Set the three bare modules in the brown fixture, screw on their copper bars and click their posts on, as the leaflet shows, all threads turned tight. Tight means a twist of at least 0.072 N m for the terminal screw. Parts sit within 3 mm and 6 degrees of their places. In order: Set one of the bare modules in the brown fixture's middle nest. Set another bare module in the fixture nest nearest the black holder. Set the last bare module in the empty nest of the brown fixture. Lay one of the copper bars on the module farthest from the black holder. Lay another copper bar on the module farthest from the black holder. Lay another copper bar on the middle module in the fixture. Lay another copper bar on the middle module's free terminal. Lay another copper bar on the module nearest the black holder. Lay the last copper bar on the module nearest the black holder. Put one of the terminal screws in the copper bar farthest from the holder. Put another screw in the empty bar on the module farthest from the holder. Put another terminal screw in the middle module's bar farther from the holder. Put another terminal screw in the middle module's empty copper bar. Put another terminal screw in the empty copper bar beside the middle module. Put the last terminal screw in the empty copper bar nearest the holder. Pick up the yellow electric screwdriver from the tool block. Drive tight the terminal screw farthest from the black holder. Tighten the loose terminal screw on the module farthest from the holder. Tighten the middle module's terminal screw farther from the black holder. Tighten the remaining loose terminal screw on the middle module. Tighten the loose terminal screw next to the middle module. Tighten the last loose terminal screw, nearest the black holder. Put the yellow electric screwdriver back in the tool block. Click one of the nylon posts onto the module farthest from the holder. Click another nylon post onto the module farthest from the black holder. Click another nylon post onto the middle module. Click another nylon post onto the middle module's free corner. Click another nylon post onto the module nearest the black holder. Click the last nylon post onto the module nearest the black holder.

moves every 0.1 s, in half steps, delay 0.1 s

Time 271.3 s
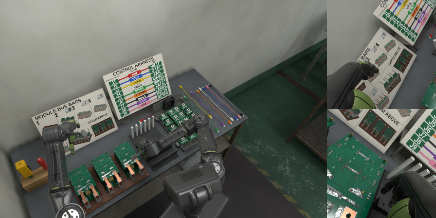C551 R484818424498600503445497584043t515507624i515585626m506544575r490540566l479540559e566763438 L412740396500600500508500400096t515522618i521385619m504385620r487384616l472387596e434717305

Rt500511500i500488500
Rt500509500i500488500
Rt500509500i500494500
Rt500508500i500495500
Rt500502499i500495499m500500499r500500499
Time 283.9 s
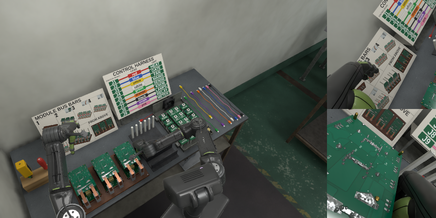C551 R479831429498600502445497583000t513533624i518547624m507544568r490541561l479540555e564769437 L412740396500600500508500400096t515522618i521385619m504385620r487384616l472387596e434717305

R490508519502502501500e492498500
R490510519t503511498
R491506513t503508499i500498499
R490502511i500499500
R492498510
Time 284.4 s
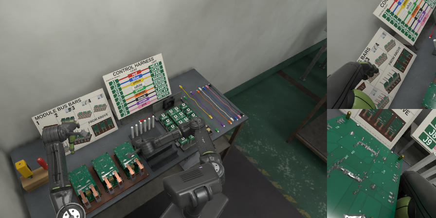C551 R477832434498600503446497584000t513535624i517547624m507544568r490541561l479540555e563769437 L412741397500600500508500400096t515522618i521385619m504385620r487384616l472387596e435717306

R492498510
R492498510
R492498510
R494498510
hold
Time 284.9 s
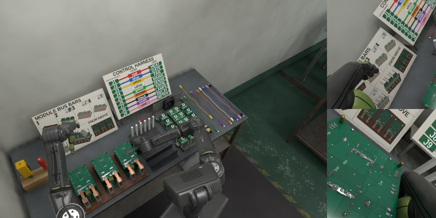C551 R474832437498600503446496584000t513537624i517548625m507544568r490541561l479540555e562769437 L412740396500600500508500400096t515522618i521385619m504385620r487384616l472387596e434717305

hold
hold
R501488498
R501478498i500498499
R502472493497498505500t502502499i500502500m500500502r500500501l500500501
R506472490494496510500t502496500i499510501m500499504r500500502l500499503
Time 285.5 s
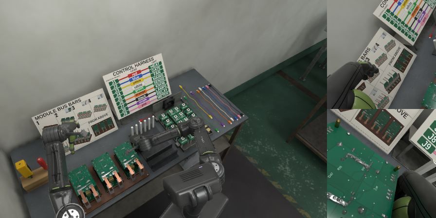C551 R474830438498600503446496584000t513537624i517548625m507544568r490541561l479540555e563767437 L412740396500600500508500400096t515522618i521385619m504385620r487384616l472387596e434717305

R509478487492494516500t501492500i498514501m500500506l500498503
R511490485491492521500r500500502l501499503
R512496483489490523500t500495500r500500502l500500502
R512496483489490523500
R513496485489492521500r500500502l500500501e545496498
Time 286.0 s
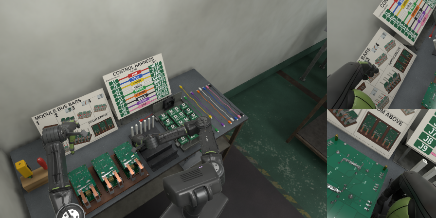C551 R476827434481598493441494580008t514530624i515562626m507544574r490541564l479539559e575768437 L412740396500600500508500400096t515522618i521385619m504385620r487384616l472387596e434717305

R511496485490492519500i500501500
R507498488493494514500
R504500491496496509500
R503498495497498505500
R501496496
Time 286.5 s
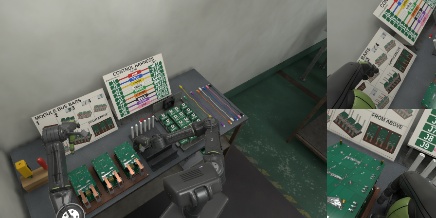C551 R478826431469594485437491577009t515530624i515563626m507544574r490541566l479539560e582767437 L412740396500600500508500400096t515522618i521385619m504385620r487384616l472387596e434717305

hold
hold
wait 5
R499504496
R499512496
R501518496
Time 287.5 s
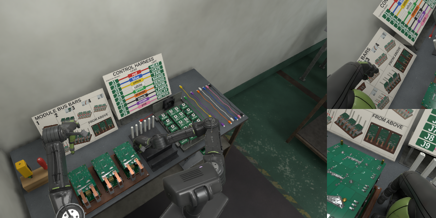C551 R477828431468594485437492577009t515530624i515563626m507544574r490541566l479539560e582768437 L412740396500600500508500400096t515522618i521385619m504385620r487384616l472387596e434717305

R501516496
R501514498
R501512498
R500508498
R500504498
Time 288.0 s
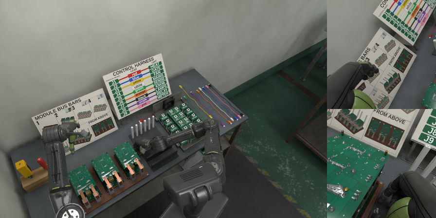C551 R478832430468594485437492577009t515530624i515563626m507544574r490541566l479539560e581770436 L412740396500600500508500400096t515522618i521385619m504385620r487384616l472387596e434717305

R501502498
hold
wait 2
R502498500t500504500i500494500
hold
Ri501494500
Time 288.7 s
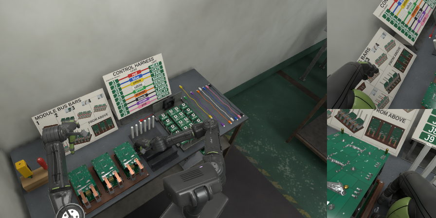C551 R478832431469594485437492577005t515532624i516559626m507544574r490541566l479539560e582770436 L412740396500600500508500400096t515522618i521385619m504385620r487384616l472387596e434717305

Rt500504500i501494500
Ri501494500
Rt500504500i501494499
Rt500504500
Rt500502500
